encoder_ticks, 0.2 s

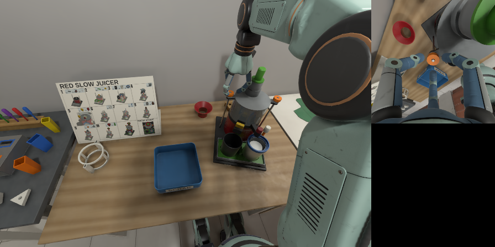R joints 6 15 76 2 77 164, 507 -52 273, 0 1 -100, -99 -16 -1, 42, tips 0 -29 146, 25 14 146, -25 15 146. Torso joints 160. Base. Head -8 51. Camera 56 199 644, 62 -9 -78, -14 -99 0
2121,2223,2915,2066,2925,3918,42,0,-29,146,25,14,146,-25,15,146,160,0,0,2048,1958,2628

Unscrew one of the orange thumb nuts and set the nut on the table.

2120,2226,2936,2066,2901,3918,42,0,-29,146,25,14,146,-25,14,146,160,0,0,2048,1959,2628
